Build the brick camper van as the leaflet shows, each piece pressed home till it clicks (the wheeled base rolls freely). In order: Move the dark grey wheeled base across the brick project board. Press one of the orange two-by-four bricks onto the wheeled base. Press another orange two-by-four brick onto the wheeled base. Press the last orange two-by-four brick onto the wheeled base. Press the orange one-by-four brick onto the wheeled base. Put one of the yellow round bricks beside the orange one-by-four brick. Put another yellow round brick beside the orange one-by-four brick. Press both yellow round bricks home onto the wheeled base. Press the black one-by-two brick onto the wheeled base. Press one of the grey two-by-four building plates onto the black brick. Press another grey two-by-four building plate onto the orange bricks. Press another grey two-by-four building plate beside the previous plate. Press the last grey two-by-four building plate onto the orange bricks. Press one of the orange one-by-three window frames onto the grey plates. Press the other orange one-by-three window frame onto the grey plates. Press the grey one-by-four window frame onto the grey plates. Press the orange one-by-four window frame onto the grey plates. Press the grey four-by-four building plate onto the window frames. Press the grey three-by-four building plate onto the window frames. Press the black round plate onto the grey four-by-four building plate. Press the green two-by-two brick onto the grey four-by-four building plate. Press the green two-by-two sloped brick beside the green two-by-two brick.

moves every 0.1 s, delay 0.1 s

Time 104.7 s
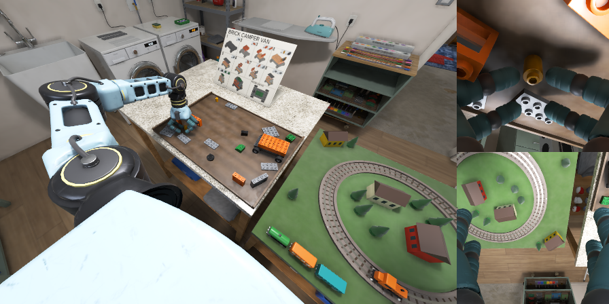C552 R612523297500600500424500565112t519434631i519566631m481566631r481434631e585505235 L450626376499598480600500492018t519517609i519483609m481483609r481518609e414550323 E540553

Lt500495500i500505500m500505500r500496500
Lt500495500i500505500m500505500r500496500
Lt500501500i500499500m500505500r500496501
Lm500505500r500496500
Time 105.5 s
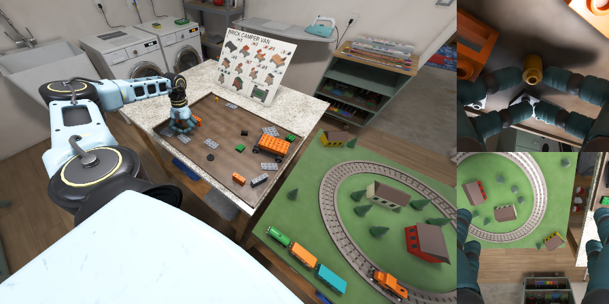C552 R612523297500600500424500565112t519434631i519566631m481566631r481434631e585505235 L450626376499598480600500492014t519515609i519484609m481493609r481509609e414550323 E540553

Lt500497498i500504498m500503498r500497498
Lt500491494i500513491m500511490r500489490
Lt500487490i500519484m500517482r500483482
Lt500489492i500517487m500516485r500484485
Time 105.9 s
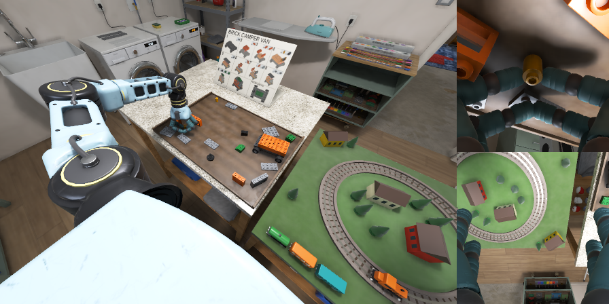C552 R612523297500600500424500565112t519434631i519566631m481566631r481434631e585505235 L450626376499598480600500492009t519512608i519487608m481496608r481506608e414550323 E540553

hold
Lt500492495i500512492m500512490r500488490
Lt500495498i500508496m500508494r500492494
hold
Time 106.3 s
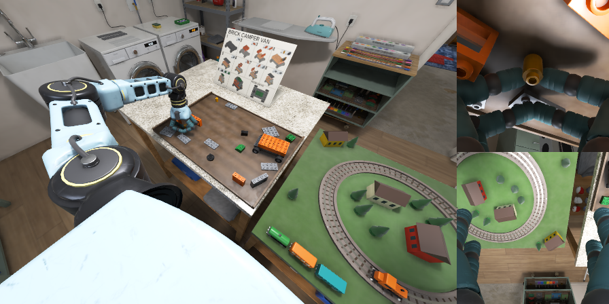C552 R612523297500600500424500565112t519434631i519566631m481566631r481434631e585505235 L450626376499598480600500492008t519512607i519488608m481496608r481506608e414550323 E540553

L500494499
L500487498i500509494
L507474496500505500500
L518460493500513500500
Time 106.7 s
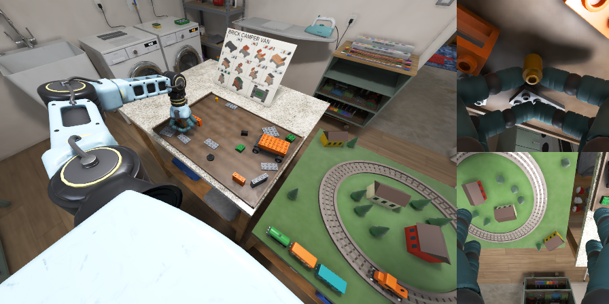C552 R612523297500600500424500565112t519434631i519566631m481566631r481434631e585505235 L450624376499598480600500492009t519512608i519487608m481496608r481506608e414550323 E540553

L533456489500523500500
L546461485500533501500t500493496i500511492m500510492r500490492
L556472482500540501500t500492494i500513490m500512490r500488490e522495518
Re500501502 L560481481500543501500t500491493i500515488m500513488r500486488e528494521
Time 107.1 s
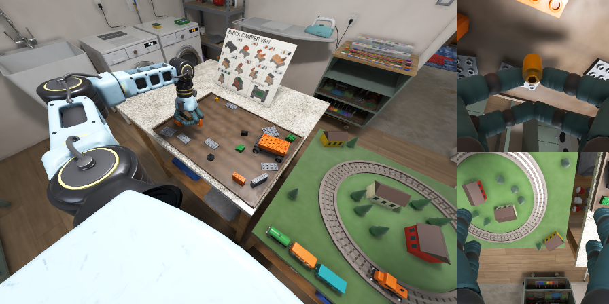C552 R613523297500600500424500565112t519434631i519566631m481566631r481434631e585505235 L461611373493598482594500466009t519512608i519487608m481496608r481506608e415549324 E540553

L562487480499544500500t500490492i500516487m500515486r500485486
L561491479499545500500t500489491i500518485m500516484r500483484
L561494479500545500500t500488491i500518484m500517483r500483483
L561497479500545500500
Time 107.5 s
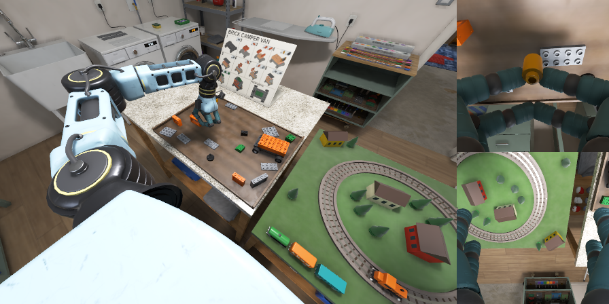C552 R612524297500600500424500565112t519434631i519566631m481566631r481434631e585505235 L480607367485598487566500425007t519511607i519488608m481496608r481506608e424547330 E540553

L562500479500545499500i500518484r500483483
L562502479500545499500
L562505479500545499500
L561508479500544500500e549499511
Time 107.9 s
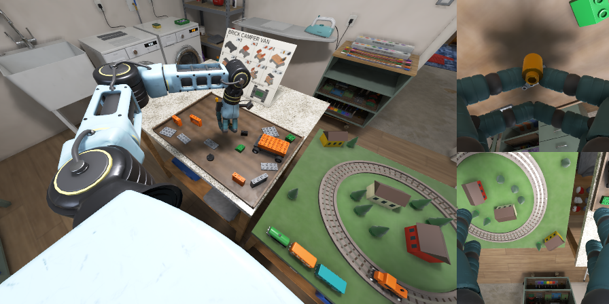C552 R612524297500600500424500565112t519434631i519566631m481566631r481434631e585505235 L500607361480598496522500402007t519511607i519488608m481496608r481506608e437547336 E540553

L559511480500543500500
L555514481500539500500
L544517484500532499500
L530517488500523499500
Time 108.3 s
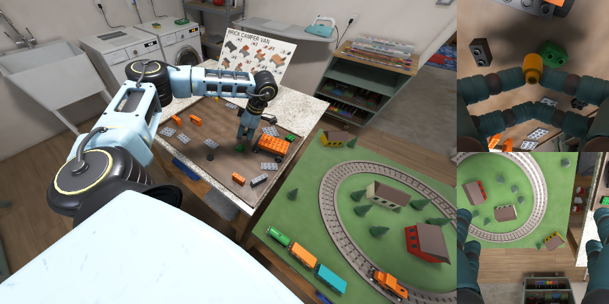C552 R612523297500600500424500565112t519434631i519566631m481566631r481434631e584505235 L518611356480598505475500403007t519511607i519488608m481496608r481506608e452547340 E540553

L517514493500513499500
L507509496500506499500
L502504498t500491494i500515487m500514487r500486487
Lt500494496i500512491m500511491r500489491
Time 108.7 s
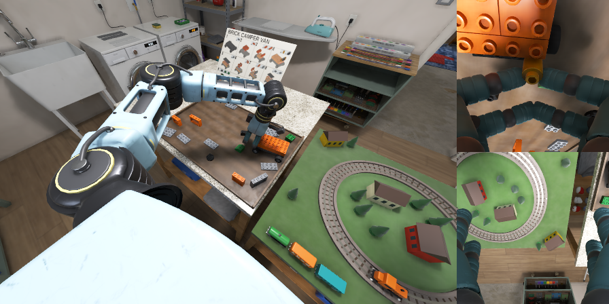C552 R612523297500600500424500565112t519434631i519566631m481566631r481434631e584505235 L524616354481598508461500408007t519511607i519488608m481496608r481506608e459549340 E540553

Lt500495498i500509494m500508494r500492494
L500499499500500500500
hold
hold
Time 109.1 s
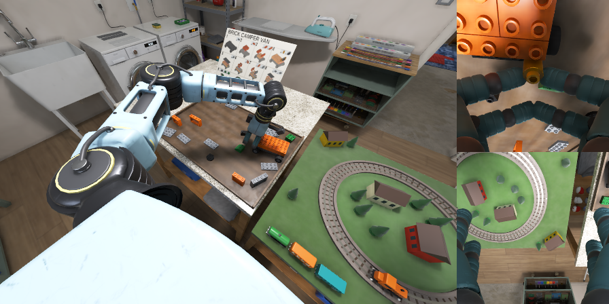C552 R612523297500600500424500565112t519434631i519566631m481566631r481434631e585505235 L524616354482598508460500408008t519512609i519488608m481496608r481506608e459549340 E540553

hold
L500500498500500499500
L500501498
hold
L500501499
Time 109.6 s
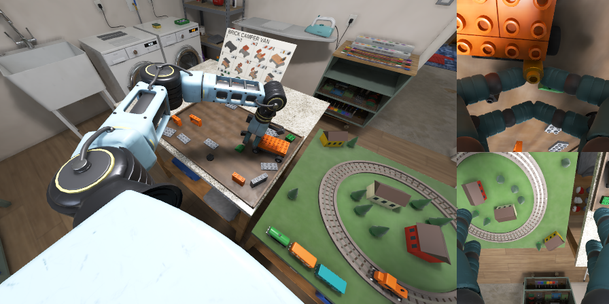C552 R612523297500600500424500565112t519434631i519566631m481566631r481434631e585505235 L524616353482598508460500408008t519512609i519488608m481496609r481506608e459549340 E540553

L500501499
L500502499
hold
L499501499
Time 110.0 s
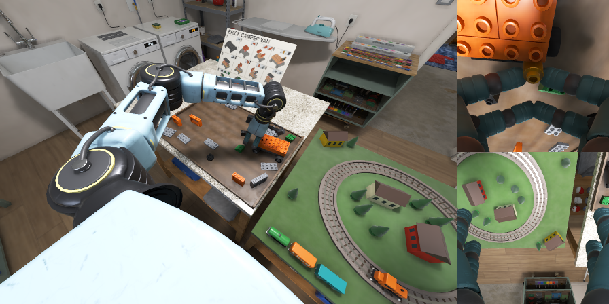C552 R612523297500600500424500565112t519434631i519566631m481566631r481434631e585505235 L525616353482598508460500408008t519512609i519488608m481496609r481506608e459549340 E540553

L499501499
hold
hold
hold
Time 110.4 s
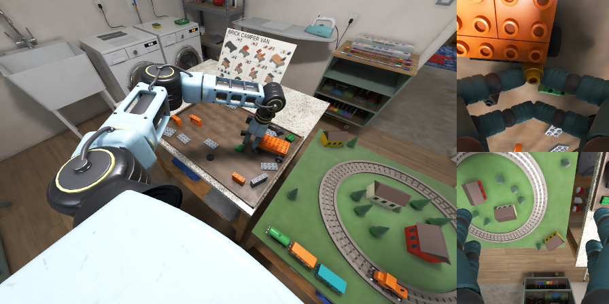C552 R612523297500600500424500565112t519434631i519566631m481566631r481434631e585505235 L525617354483598508460500408008t519512609i519488608m481496609r481506608e459550340 E540553

L500499499t500493495i500511492m500511491r500489491
L500497499t500491493i500513490m500512489r500488489
L500497498t500490492i500515488m500514487r500486487
L501497498t500493495i500511492m500511491r500489491
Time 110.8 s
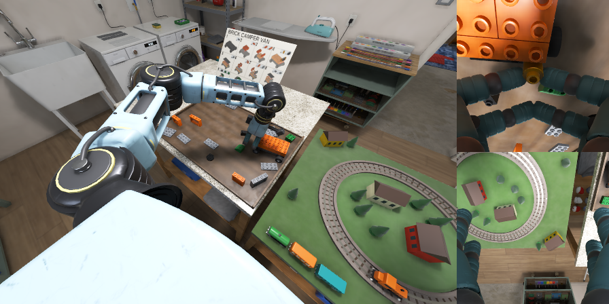C552 R612523297500600500424500565112t519434631i519566631m481566631r481434631e585505235 L525617354483598508460500408008t519512608i519488608m481496608r481506608e459550340 E540553

Lt500495497i500509494m500508493r500492494
L501499498
L500501499
hold
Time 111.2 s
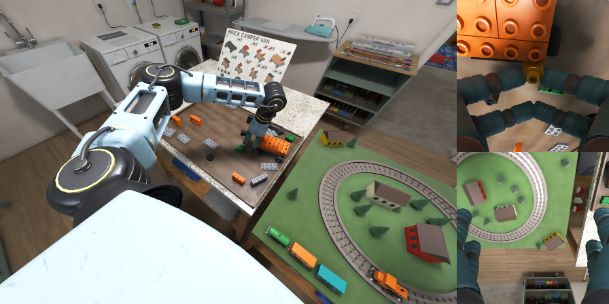C552 R612523297500600500424500565112t519434631i519566631m481566631r481434631e585505235 L525616353482598508460500408008t519512608i519488608m481496608r481506608e459549340 E540553

L500502499
hold
hold
hold
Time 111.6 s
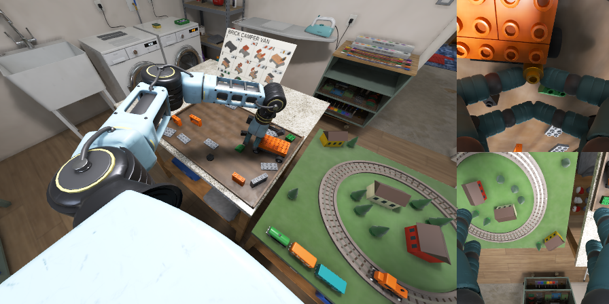C552 R612523297500600500424500565112t519434631i519566631m481566631r481434631e585505235 L525617353482598508460500408008t519512608i519488608m481496608r481506608e459550340 E540553

hold
hold
L499500499
hold
hold
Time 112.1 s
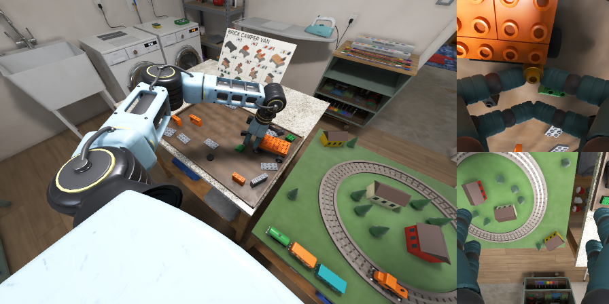C552 R612523297500600500424500565112t519434631i519566631m481566631r481434631e585505235 L525617353482598508460500408008t519512608i519488608m481496608r481506608e460550340 E540553

Lt500497499i500505497m500505497r500495497
Lt500501500i500500501m500499500r500499500
Lt500502500i500498500m500498500r500502500
Lt500504499i500496499m500496499r500504499
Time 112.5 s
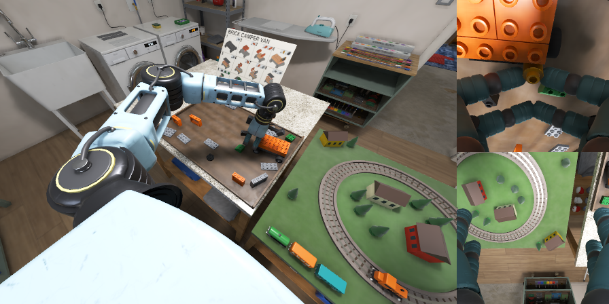C552 R612523297500600500424500565112t519434631i519566631m481566631r481434631e585505235 L525617353483598508460500408010t519513609i519487609m481495609r481507609e459550340 E540553

Lt500510499i500490499m500486499r500513499
Lt500510500i500490500m500486500r500513500
Lt500504501i500495501
hold
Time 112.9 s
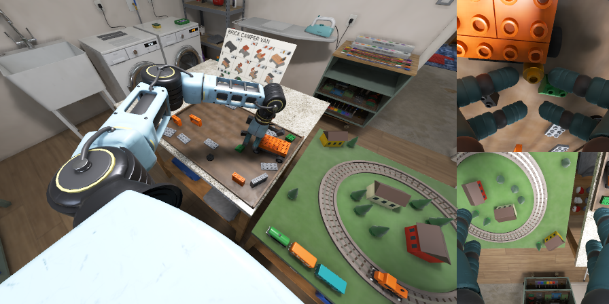C552 R612523297500600500424500565112t519434631i519566631m481566631r481434631e585505235 L525617353482598508460500408026t519521608i519480608m481485609r481516608e459550340 E540553

hold
L499498499i500501500
L499494499
L499485500500499500500
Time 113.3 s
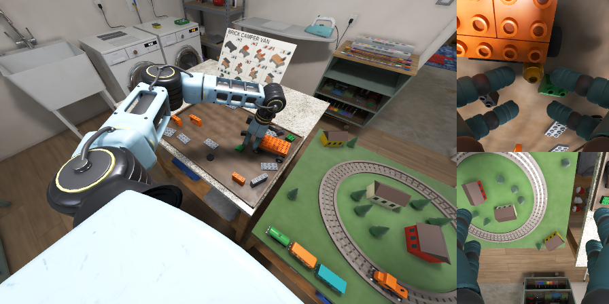C552 R612523297500600500424500565112t519434631i519566631m481566631r481434631e585505235 L525617353482598508460500408027t519521609i519478609m481479609r481521609e459550340 E540553

L497477505500491501500
L494471515500476503500
L490472524500463504500
L488477530501454505500
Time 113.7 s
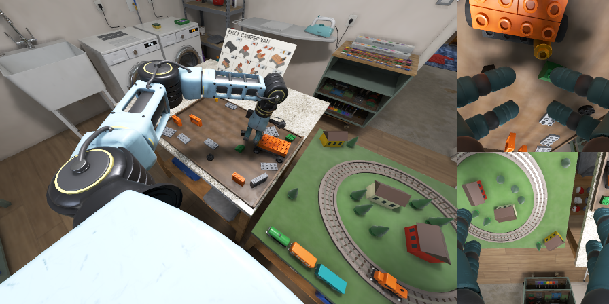C552 R612523297500600500424500565112t519434631i519566631m481566631r481434631e585505235 L524610356480598505474500404027t519521609i519479609m481479609r481521609e459548340 E540553

L487482532500451506500
L486486533500450507500
L486489533499450506500
L486492533498450506500
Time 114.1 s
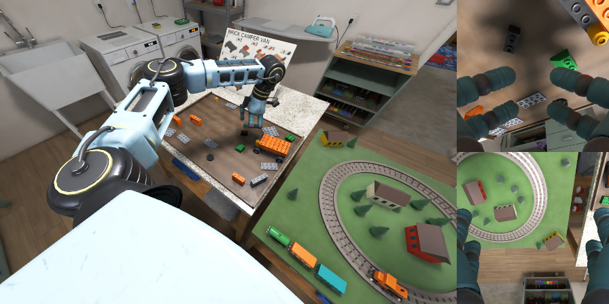C552 R612523297500600500424500565112t519434631i519566631m481566631r481434631e585505235 L519604367474596492527499404027t519521609i519479609m481479609r481521609e463546340 E540553

L484493532498450506500
L483494529497449505500
L481495524496449504500
L478496518496449504500
